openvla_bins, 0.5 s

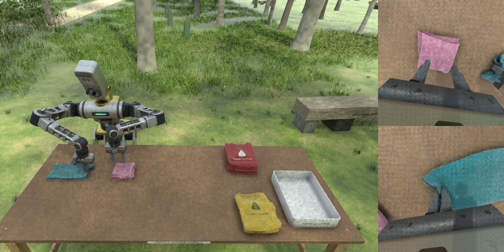R -642 275 1463, -8 84 54, -100 -6 -5, 5. L -426 206 1420, 1 84 55, -100 2 0, 52. Base. Camera 1803, 2 -84 -54

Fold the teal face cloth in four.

109 97 110 129 139 112 10 128 128 128 128 128 128 122 128 128 128
